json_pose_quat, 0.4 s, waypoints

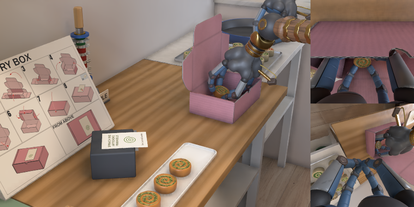R 584 -304 157, 29 46 -84, 78 39 49, 7, tips 0 -15 176, 7 -2 175, -1 11 175, -8 -2 175. L 648 -111 35, 52 -3 -86, -57 74 -37, 50, tips 0 36 178, 36 1 178, 0 -34 179, -35 1 179. Base. Camera 158 1192 647, 45 -78 -43, -87 -50 -1
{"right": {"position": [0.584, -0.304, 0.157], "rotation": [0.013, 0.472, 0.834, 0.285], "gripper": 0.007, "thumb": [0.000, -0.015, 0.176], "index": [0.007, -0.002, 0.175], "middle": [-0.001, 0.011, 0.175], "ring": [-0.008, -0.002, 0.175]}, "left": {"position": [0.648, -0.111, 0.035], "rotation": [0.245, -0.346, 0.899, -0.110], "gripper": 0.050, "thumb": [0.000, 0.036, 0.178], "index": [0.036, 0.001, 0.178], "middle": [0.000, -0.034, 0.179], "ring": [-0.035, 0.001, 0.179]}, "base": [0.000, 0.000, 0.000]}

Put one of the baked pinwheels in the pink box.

{"right": {"position": [0.584, -0.305, 0.156], "gripper": 0.009, "thumb": [0.000, -0.016, 0.177], "index": [0.008, -0.002, 0.176], "middle": [-0.001, 0.011, 0.176], "ring": [-0.008, -0.002, 0.177]}, "left": {"gripper": 0.051, "index": [0.037, 0.001, 0.178], "middle": [0.001, -0.035, 0.179], "ring": [-0.036, 0.001, 0.179]}}
